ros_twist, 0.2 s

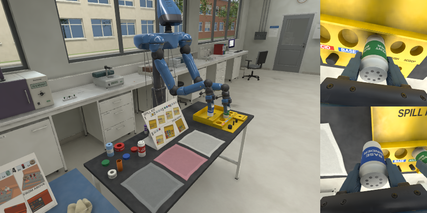R 570 -61 184, 21 3 -98, -14 99 0, 52. L 637 136 106, 21 0 -98, 0 100 0, 53. Base. Camera 1233 -1433 832, -63 67 -39, 74 67 -3

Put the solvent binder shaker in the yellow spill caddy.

right_twist: {linear: {x: 0.000, y: 0.000, z: 0.000}, angular: {x: 0.00, y: 0.00, z: 0.00}}
right_gripper: {position: 0.046}
left_twist: {linear: {x: -0.001, y: 0.000, z: -0.024}, angular: {x: 0.00, y: 0.00, z: 0.00}}
left_gripper: {position: 0.046}
cmd_vel: {linear: {x: 0.000, y: 0.000}, angular: {z: 0.00}}
